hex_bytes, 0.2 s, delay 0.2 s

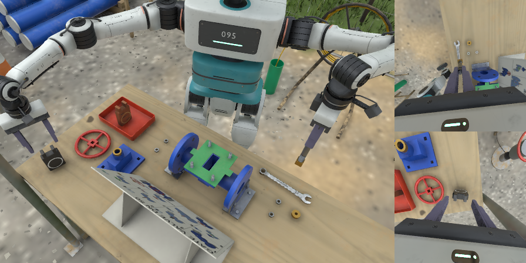R -518 817 594, 1 100 1, -81 1 -58, 72. L 352 660 502, 0 100 0, -58 0 -82, 11. Base. Camera 962, 2 78 63, 100 -3 0

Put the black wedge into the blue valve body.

7FF7FA81C80080080070B800800800800800800FFF800800800
